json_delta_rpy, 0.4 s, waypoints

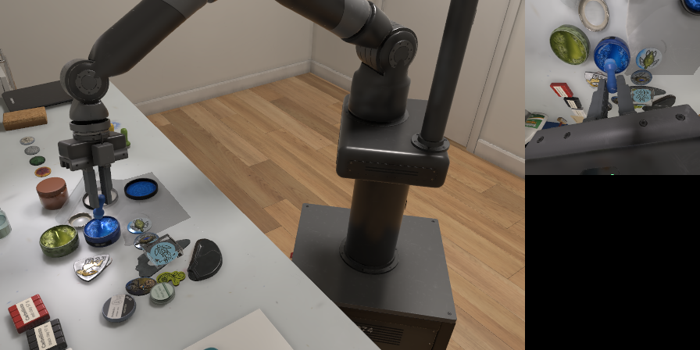R 574 545 850, -7 27 -96, -53 -82 -19, 15. Camera 141 1167 1381, 16 -81 -56, -98 -19 0

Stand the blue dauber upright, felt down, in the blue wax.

{"arm": {"position": {"x": 10.5, "y": 7.7, "z": 0.1}, "rotation": {"roll": 0.6, "pitch": 13.5, "yaw": -11.9}, "grip": 0.00}}
